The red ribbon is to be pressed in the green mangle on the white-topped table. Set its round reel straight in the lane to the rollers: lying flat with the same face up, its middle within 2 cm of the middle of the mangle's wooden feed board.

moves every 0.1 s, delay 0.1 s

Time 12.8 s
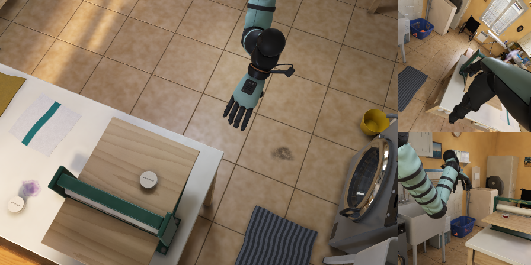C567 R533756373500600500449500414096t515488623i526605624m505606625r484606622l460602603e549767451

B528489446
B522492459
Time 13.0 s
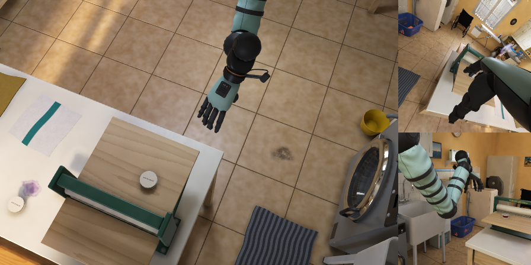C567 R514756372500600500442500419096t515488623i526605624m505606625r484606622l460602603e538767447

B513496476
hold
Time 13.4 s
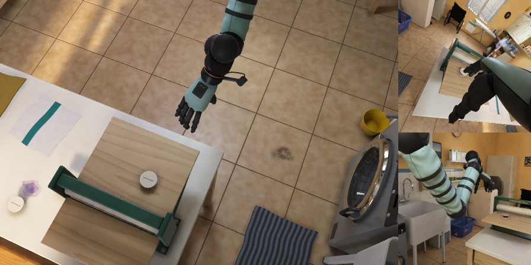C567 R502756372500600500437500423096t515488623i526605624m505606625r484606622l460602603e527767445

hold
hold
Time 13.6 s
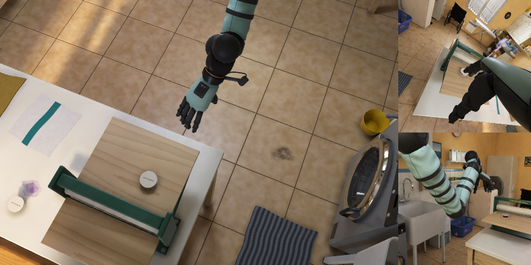C567 R503756372500600500437500422096t515488623i526605624m505606625r484606622l460602603e527767445

R500502500
R500507500e500507500
R500515500e500516500
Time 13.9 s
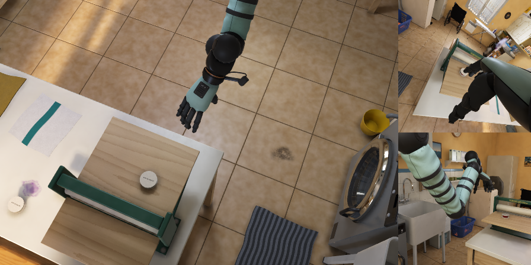C567 R503756372500600500437500422096t515488623i526605624m505606625r484606622l460602603e528767445

R500522500e500521501
R500525500e501522502
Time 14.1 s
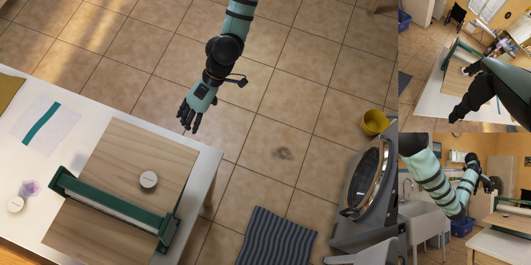C567 R503759372500600500437500423096t515488623i526605624m505606625r484606622l460602603e528770445

R500523500e500522502
R500521500e500521501
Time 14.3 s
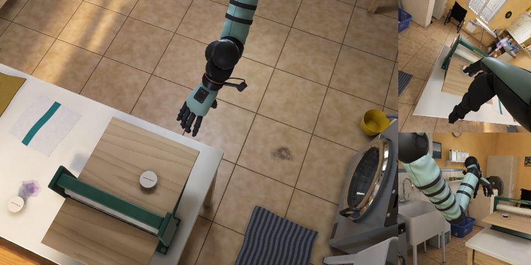C567 R502765372500600500437500422096t515488623i526605624m505606625r484606622l460602603e528775446

R500519500e500520500
R500519500e500520499
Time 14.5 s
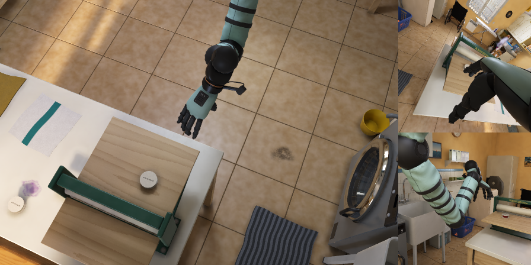C567 R502770372500600500437500422096t515488623i526605624m505606625r484606622l460602603e528780446

R500514500e499518496
R500507500
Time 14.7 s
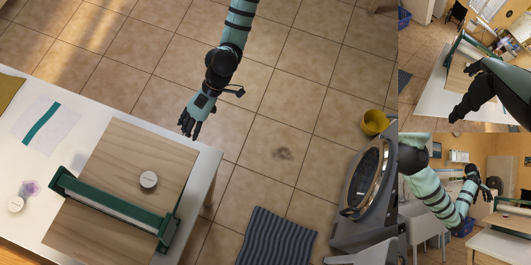C567 R502774372500600500437500423096t515488623i526605624m505606625r484606622l460602603e528784446

R500501500
hold
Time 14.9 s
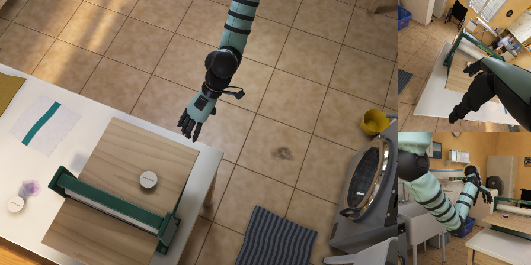C567 R502776372500600500437500423096t515488623i526605624m505606625r484606622l460602603e527787445

hold
hold
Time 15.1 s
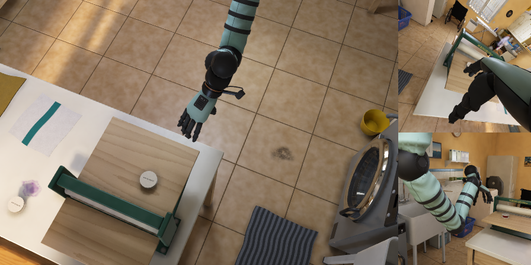C567 R502776372500600500437500423096t515488623i526605624m505606625r484606622l460602603e527786445

R494501489500498499500
R488502477500496498500
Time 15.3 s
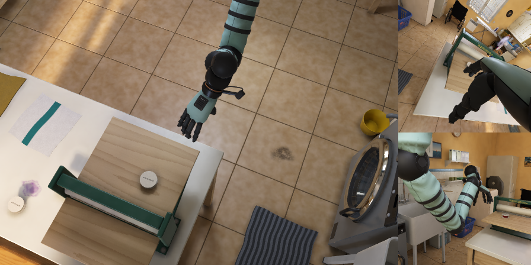C567 R502776371500600500437500422096t515488623i526605624m505606625r484606622l460602603e527786445

R481502467500495497500
R477503462500494497500
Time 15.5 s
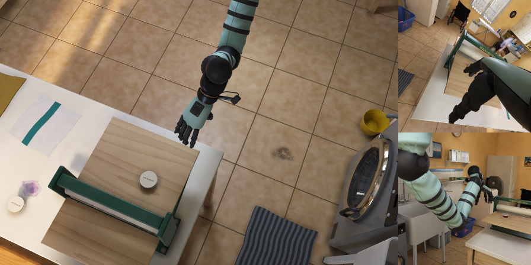C567 R499776365502600500440502420096t515488623i526605624m505606625r484606622l460602603e526784443

R472504460500494498500
R470505462499495499500
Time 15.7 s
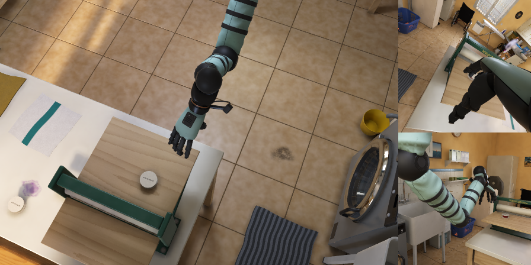C567 R494777356505600501444504417096t515488623i526605624m505606625r484606622l460602603e523780439

R468506465498496499500
R465507468498497500500
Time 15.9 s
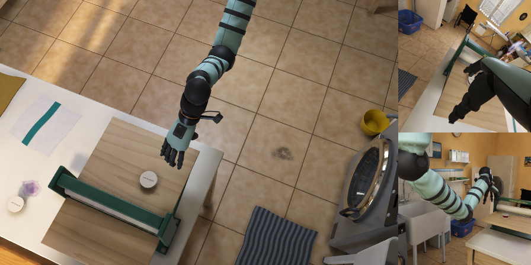C567 R487778348506600501447504415096t515488623i526605624m505606625r484606622l460602603e520775436

R463509471498497501500
R461512474e485477490
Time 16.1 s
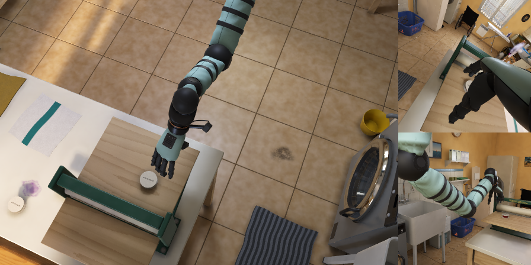C567 R479780341506600501449504414096t515488623i526605624m505606625r484606622l460602603e516769433

R460516479499499502500
R460519485499500503500
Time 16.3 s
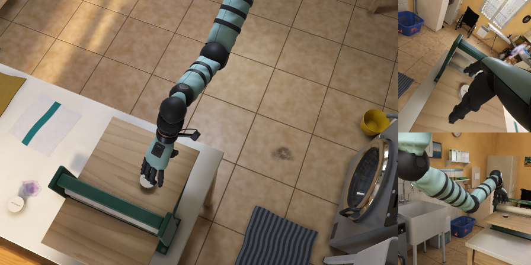C567 R471783335505600501450503413096t515488623i526605624m505606625r484606622l460602603e512763430

R465522492499500504500
R475524495499500504500
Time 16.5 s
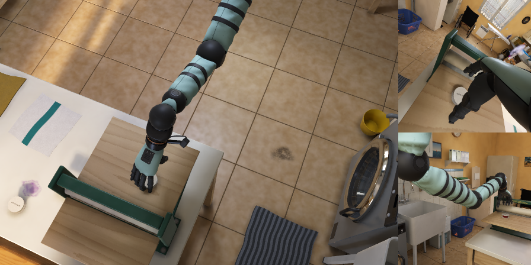C567 R462787333503600501451502413096t515488623i526605624m505606625r484606622l460602603e509758428

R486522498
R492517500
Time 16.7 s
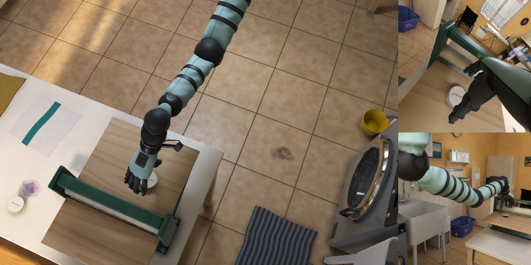C567 R458793332501600501451501413096t515488623i526605624m505606625r484606622l460602603e508756428

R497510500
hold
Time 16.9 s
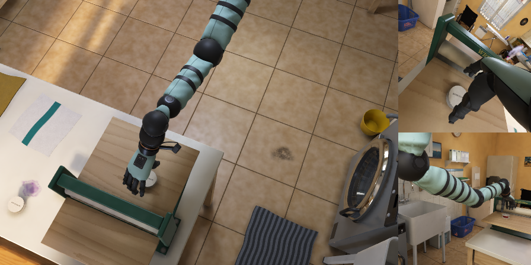C567 R457796332501600500451501413096t515488623i526605624m505606625r484606622l460602603e507756428

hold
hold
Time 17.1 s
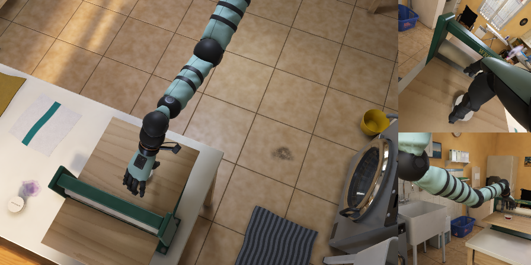C567 R457796332501600500451500413096t515488623i526605624m505606625r484606622l460602603e507756428

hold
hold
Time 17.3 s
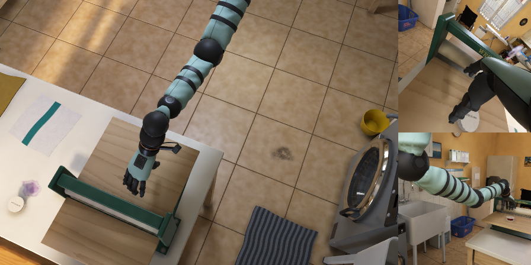C567 R457796332500600500451500413096t515488623i526605624m505606625r484606622l460602603e507756428

R499500501
R497498506500501500500
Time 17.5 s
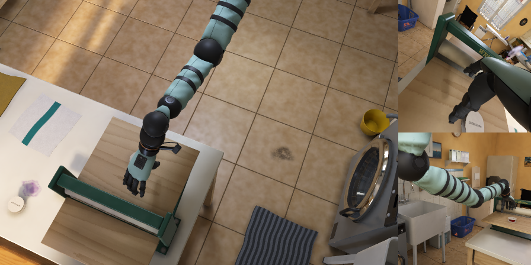C567 R457796332500600500451500413096t515488623i526605624m505606625r484606622l460602603e507756428

R493497513500502500500
R490498519501503501500
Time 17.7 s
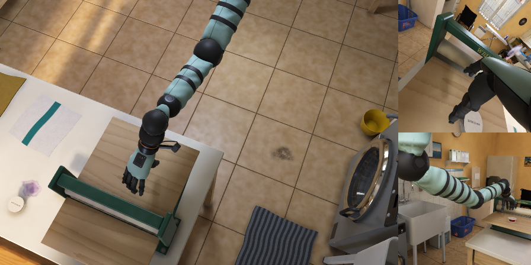C567 R456795333500600500450500414096t515488623i526605624m505606625r484606622l460602603e507757429

R489499522501503501500
R490500520500503500500
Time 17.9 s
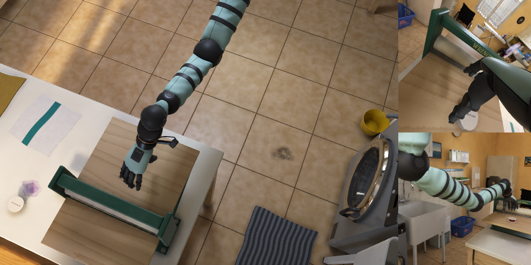C567 R453795338500600500448500415096t515488623i526605624m505606625r484606622l460602603e507761431

R491501516500503500500
R495500508
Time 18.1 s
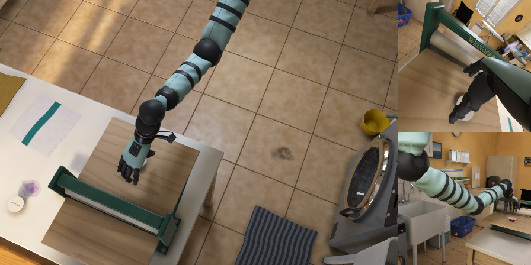C567 R451795342500600500446500416096t515488623i526605624m505606625r484606622l460602603e507764434

R499501502
hold
